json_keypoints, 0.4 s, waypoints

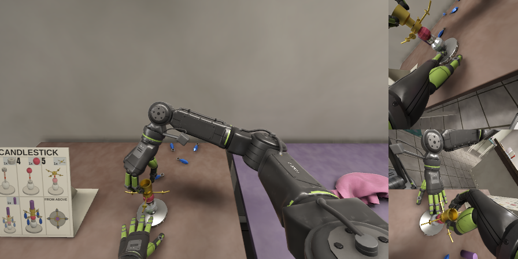R 478 -148 163, 1 -1 -100, -22 98 -1, 28, tips 16 25 124, 24 68 125, 7 69 124, -9 41 59, -21 41 54. L 375 -68 -10, 10 4 -99, -87 48 -7, 49, tips 69 -88 87, 34 -146 93, 6 -157 98, -23 -148 93, -49 -123 83. Base. Camera 93 -53 624, 66 -48 -58, -59 -81 0
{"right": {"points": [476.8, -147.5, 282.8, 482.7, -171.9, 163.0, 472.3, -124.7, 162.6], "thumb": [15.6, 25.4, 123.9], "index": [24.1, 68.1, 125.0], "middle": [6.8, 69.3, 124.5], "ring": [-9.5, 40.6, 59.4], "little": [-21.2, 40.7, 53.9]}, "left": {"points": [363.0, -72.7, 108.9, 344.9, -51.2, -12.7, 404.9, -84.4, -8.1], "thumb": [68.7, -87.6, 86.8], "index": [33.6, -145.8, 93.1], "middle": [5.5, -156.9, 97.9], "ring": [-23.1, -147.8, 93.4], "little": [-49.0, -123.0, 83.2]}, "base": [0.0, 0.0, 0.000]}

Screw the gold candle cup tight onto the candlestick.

{"right": {"points": [476.9, -148.0, 281.5, 468.8, -161.8, 161.4, 486.6, -133.6, 161.6], "thumb": [17.4, 41.4, 120.0], "index": [22.4, 62.0, 122.9], "middle": [5.8, 61.4, 122.5], "ring": [-9.6, 41.5, 56.7], "little": [-21.2, 40.7, 51.9]}, "left": {"points": [364.5, -72.7, 101.7, 346.1, -51.1, -18.0, 393.8, -77.4, -17.7], "thumb": [68.7, -87.7, 87.1], "index": [33.7, -143.3, 96.3], "middle": [7.7, -142.5, 113.2], "ring": [-23.2, -147.9, 93.2], "little": [-49.2, -123.4, 81.6]}, "base": [0.5, 0.3, 0.000]}
